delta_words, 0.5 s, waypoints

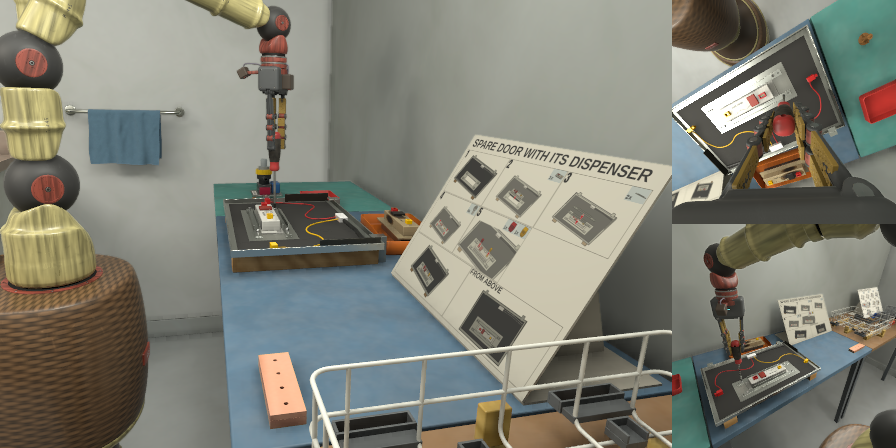R -154 118 1274, 0 100 -1, 20 1 98, 30. Camera 301, 1 25 97, 100 -2 0

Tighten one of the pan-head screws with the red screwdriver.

R right 2 down 2 cw 65 close 30
